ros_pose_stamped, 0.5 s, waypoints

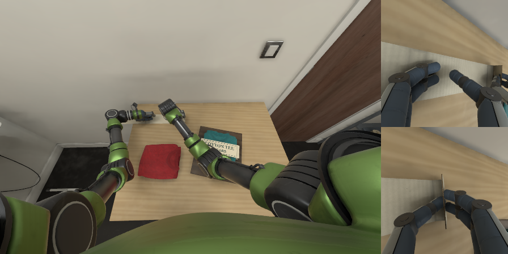R 636 -31 41, 37 -58 -72, -10 -80 59, 0, tips 0 -7 144, 12 6 146, -12 6 146. L 671 175 29, 35 -58 -73, -10 -80 59, 15, tips 0 16 146, 12 -15 146, -12 -15 147. Base. Camera 101 -9 767, 51 -8 -85, -15 -99 0
right_pose: {position: {x: 0.6356, y: -0.0310, z: 0.0408}, orientation: {x: 0.928, y: 0.010, z: 0.194, w: 0.317}}
right_gripper: {position: 0.0000}
right_thumb: {thumb_x: 0.0000, thumb_y: -0.0071, thumb_z: 0.1445}
right_index: {index_x: 0.0115, index_y: 0.0059, index_z: 0.1464}
right_middle: {middle_x: -0.0115, middle_y: 0.0058, middle_z: 0.1462}
left_pose: {position: {x: 0.6706, y: 0.1755, z: 0.0286}, orientation: {x: 0.931, y: 0.011, z: 0.187, w: 0.312}}
left_gripper: {position: 0.0147}
left_thumb: {thumb_x: 0.0000, thumb_y: 0.0165, thumb_z: 0.1456}
left_index: {index_x: 0.0115, index_y: -0.0151, index_z: 0.1464}
left_middle: {middle_x: -0.0115, middle_y: -0.0155, middle_z: 0.1465}
base: {forward: 0.0000, left: 0.0000, turn_left: 0.000}

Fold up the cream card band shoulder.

right_pose: {position: {x: 0.6372, y: -0.0210, z: 0.0312}, orientation: {x: 0.865, y: 0.054, z: 0.168, w: 0.470}}
right_thumb: {thumb_x: 0.0000, thumb_y: 0.0096, thumb_z: 0.1351}
right_index: {index_x: 0.0115, index_y: -0.0088, index_z: 0.1395}
right_middle: {middle_x: -0.0115, middle_y: -0.0085, middle_z: 0.1396}
left_pose: {position: {x: 0.6704, y: 0.1753, z: 0.0260}, orientation: {x: 0.931, y: 0.011, z: 0.186, w: 0.313}}
left_gripper: {position: 0.0194}
left_thumb: {thumb_x: 0.0000, thumb_y: 0.0164, thumb_z: 0.1450}
left_index: {index_x: 0.0115, index_y: -0.0151, index_z: 0.1462}
left_middle: {middle_x: -0.0115, middle_y: -0.0245, middle_z: 0.1494}
base: {forward: 0.0001, left: 0.0000, turn_left: 0.000}
